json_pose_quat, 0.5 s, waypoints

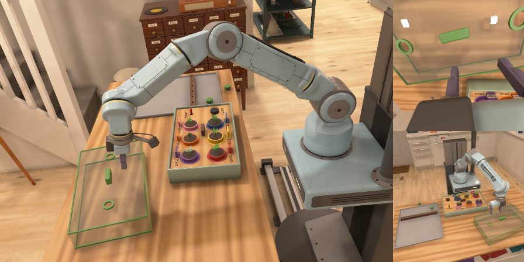R 708 140 122, 16 3 -99, 16 -99 0, 66. Base. Camera 435 927 760, 5 -82 -57, -99 2 -11
{"arm": {"position": [0.708, 0.140, 0.122], "rotation": [0.006, -0.994, -0.081, -0.079], "gripper": 0.066}, "base": [0.000, 0.000, 0.000]}

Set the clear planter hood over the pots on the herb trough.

{"arm": {"position": [0.708, 0.139, 0.122], "rotation": [0.007, -0.994, -0.081, -0.079]}, "base": [-0.001, 0.014, 0.000]}
